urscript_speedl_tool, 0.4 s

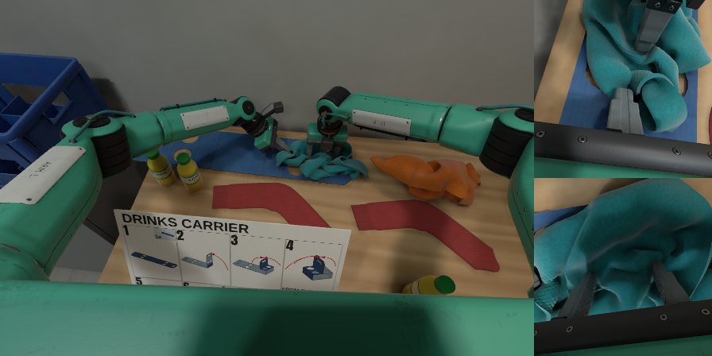R 177 655 529, 2 100 0, 99 -2 -11, 70. L 63 661 558, 68 74 -6, -11 1 -99, 0. Base. Camera 682, 0 83 56, 100 0 0

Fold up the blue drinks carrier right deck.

speedl(in_tool([0.001, -0.001, 0.001, 0.01, 0.00, 0.00]), a=5) # right
rq_move(116) # right
speedl(in_tool([0.002, 0.000, -0.003, 0.00, 0.00, 0.00]), a=5) # left
rq_move(255) # left
set_base([0.000, 0.000, 0.000])
